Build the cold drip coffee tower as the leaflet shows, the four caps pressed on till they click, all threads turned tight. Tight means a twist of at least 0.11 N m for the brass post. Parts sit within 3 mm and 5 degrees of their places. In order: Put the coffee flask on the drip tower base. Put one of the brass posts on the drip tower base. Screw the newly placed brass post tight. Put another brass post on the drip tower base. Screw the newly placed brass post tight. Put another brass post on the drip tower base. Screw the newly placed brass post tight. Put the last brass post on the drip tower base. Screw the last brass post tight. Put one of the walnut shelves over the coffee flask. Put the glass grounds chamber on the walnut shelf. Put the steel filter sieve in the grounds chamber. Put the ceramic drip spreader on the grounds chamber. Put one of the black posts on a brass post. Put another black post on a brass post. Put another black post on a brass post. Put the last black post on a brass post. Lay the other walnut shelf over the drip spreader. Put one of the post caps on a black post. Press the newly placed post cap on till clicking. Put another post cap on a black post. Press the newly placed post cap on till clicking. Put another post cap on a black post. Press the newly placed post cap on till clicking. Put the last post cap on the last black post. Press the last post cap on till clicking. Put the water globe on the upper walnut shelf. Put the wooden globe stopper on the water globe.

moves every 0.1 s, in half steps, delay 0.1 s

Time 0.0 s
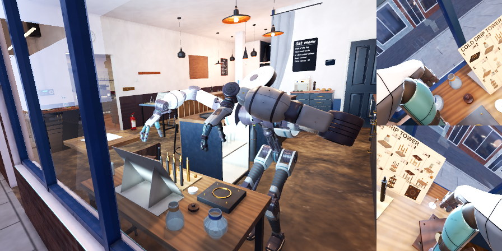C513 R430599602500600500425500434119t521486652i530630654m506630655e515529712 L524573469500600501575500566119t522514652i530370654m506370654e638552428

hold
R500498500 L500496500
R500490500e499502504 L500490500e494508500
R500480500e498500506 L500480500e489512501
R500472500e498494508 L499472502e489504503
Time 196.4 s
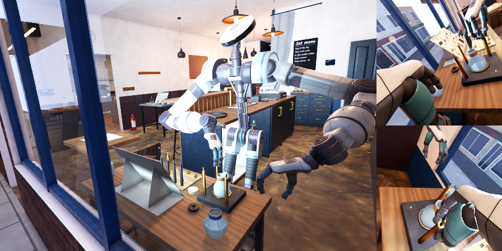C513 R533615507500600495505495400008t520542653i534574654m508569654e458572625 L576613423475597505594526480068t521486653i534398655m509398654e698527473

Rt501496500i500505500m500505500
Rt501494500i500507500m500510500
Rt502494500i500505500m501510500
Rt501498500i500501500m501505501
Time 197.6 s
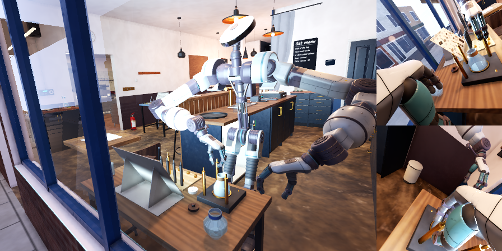C513 R533615507503600496581496442021t521537653i534579654m509579655e442546612 L576613423475597505595526480068t521486653i534398655m509398654e698527473

R499500498502430499500
R499500498502426499500
R499498496502414499500
R501498496504404499500
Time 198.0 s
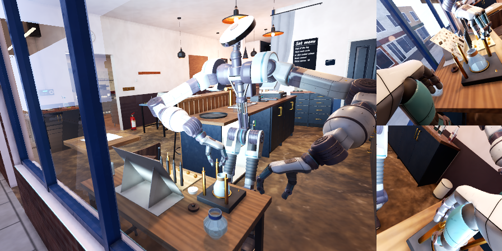C513 R533615507504600498600495495021t521537653i534579654m509579655e445543597 L576612423475597505595526480068t521486653i534398655m509398654e698527473

R503498497504394501500
R503498497501386502500e554478374
R503498497503384503500
R503498497503384503500e566466381
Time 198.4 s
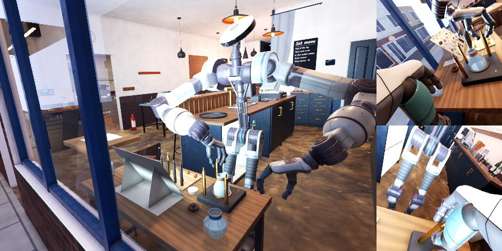C513 R533615506504600501578496562021t521537653i534579654m509579654e452541580 L576613423475597505595526480068t521486653i534398655m509398654e698527473

R505498497503384503500
R503498497501384504500e562460405
R504500501501384504500
R504498501501388504500t500501500i500499500m500498500e546454432
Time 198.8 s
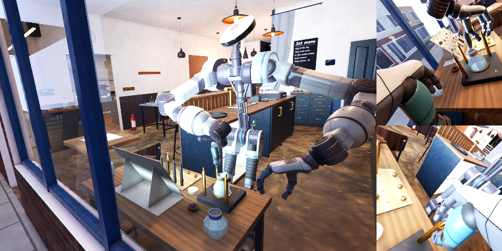C513 R533615506502600504492496600021t521537653i534579654m509579654e467532554 L576613423475597505595526480068t521486653i534398655m509398654e698527473

R502496501501426504500t500505500i500496500m500495500
R500498500501472504500i500496500m500495500
Rt500504500i500495500m500495500
Rt500504500i500495500m500495500
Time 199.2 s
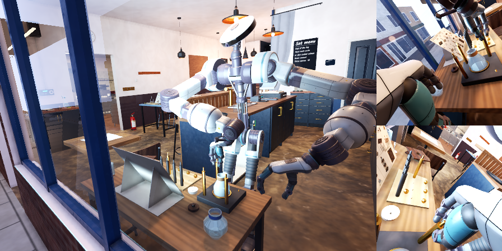C513 R534615506499600504461496592013t521541653i534575654m509574655e470528549 L577613423474597505594526480068t521486653i534398655m509398654e698527473

Rt500499500i500495500m500495500
Ri500495500m500495500
Rt501506499i500498499m500498499
Rt502518494i499494497m499494496
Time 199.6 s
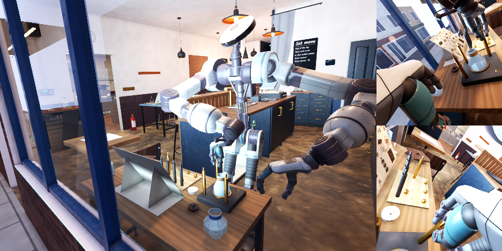C513 R534615506498600504461495592010t521540653i534571655m509570655e471528549 L576613423475597505594526480068t521486653i534398655m509398654e698527473

R501500498t503529490i498489495m499490494
R500500500500506500500t504531488i497487495m499487494e501494498
R498502501500544500500m499488494e488484505
R498504501500588500500i497486495e469502531
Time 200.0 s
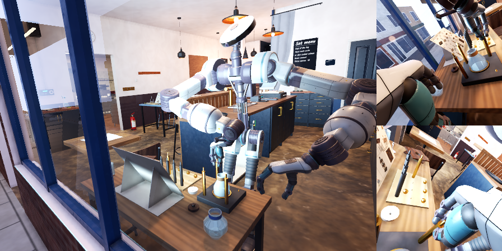C513 R534615506498600504466495594004t521544653i534571654m509567653e471527548 L576613422474597505594526480068t521486653i534398655m509398654e698527473

R496504501501610498500m499490495
R495504503501616498500e441540579
R495504505499610498500e439546593
R496504505499602498500
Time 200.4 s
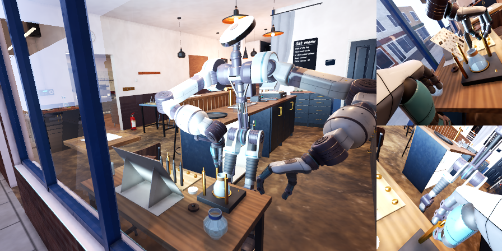C513 R533615506501600504544496589003t521545653i535571654m509566653e462531558 L576613422475597505594526480068t521486653i534398655m509398654e698527473

R496504505499602498500
R496504505499610498500e439526616
R498504508499610496500
R498504508499604496500i496485494m499492496e449510615
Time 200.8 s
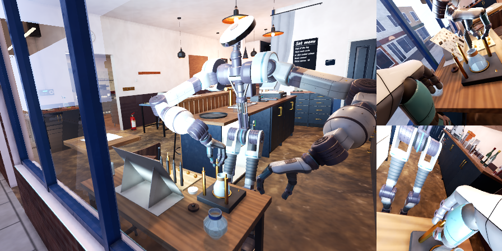C513 R533615506503600502595497531003t521545653i535571654m509566653e450538580 L576613423474597505594526480068t521486653i534398655m509398654e698527473

R500502506499598498500
R502502507497586497500
R503502505497576497500e482516580
R503502505499572498500e502552582
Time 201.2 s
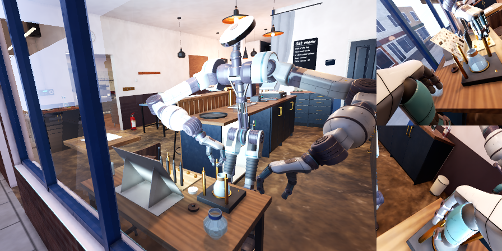C513 R533615506504600499593496464003t521545653i535571654m508566653e442538601 L576613423474597505594526480068t521486653i534398655m509398654e698527473

R503502505498572499500e514570578
R505504504498572499500
R505504504498570499500
R505504504498574501500
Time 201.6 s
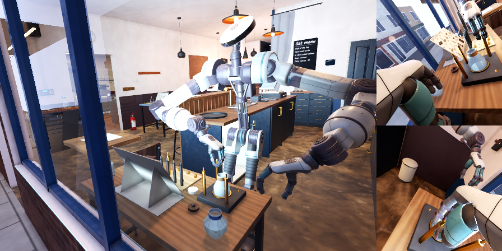C513 R533615507503600497556496418003t520545652i535571654m508567653e445553618 L576612423474597505594526480068t521486653i534398655m509398654e698527473

R506504502498584501500
R506502500498584501500t503521492i497488495m500494497
R504502499498554501500t501507498i499496499m500498499
Rt500499500i500501500m500501500
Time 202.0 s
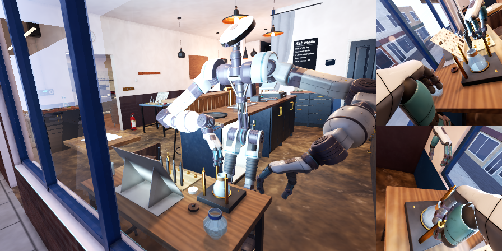C513 R533615507501600496509496400003t520545653i535570654m508567653e454568624 L576613423475597505594526480068t521486653i534398655m509398654e698527473

R502502499
Ri500501500m500501500
Rt501500500i500501500m500502500
Rt500498500i500503500m500504500
Rt501494500i500507500m500511501
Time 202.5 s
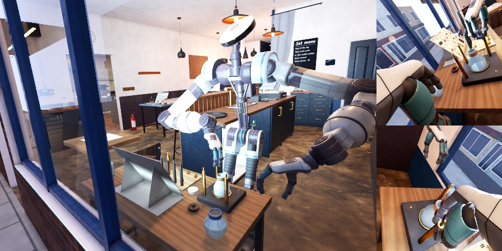C513 R533615507501600495506495400007t520542653i535572655m508568653e457571624 L576613423475597505594526480068t521486653i534398655m509398654e698527473

Rt501494500i499508500m501512502
Rt501496500i499504500m501510501
R500500500500494500500t501499500m501502500
R500500500500464500500t500501500m500499500
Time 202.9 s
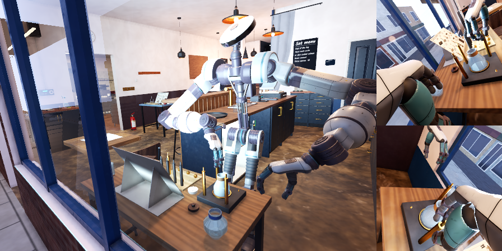C513 R534615507500600495506495400023t521536653i534580654m509581654e457571624 L576613422474597505594526480068t521486653i534398655m509398654e698527473

R500498500500430500500
R496496499500418500500i500499500
R494496498501422498500
R497498497501428496500
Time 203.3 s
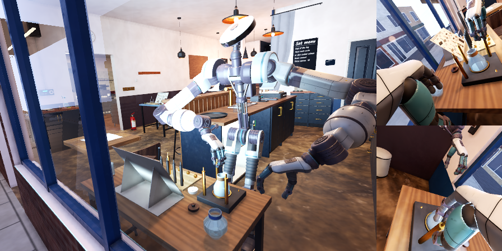C513 R534615507501600495547496412021t521537653i534579654m509579654e448558621 L576612423474597505594526480068t521486653i534398655m509398654e698527473

R499496498503430497500
R499498498502430499500
R497498495502430499500
R499500496503428497500
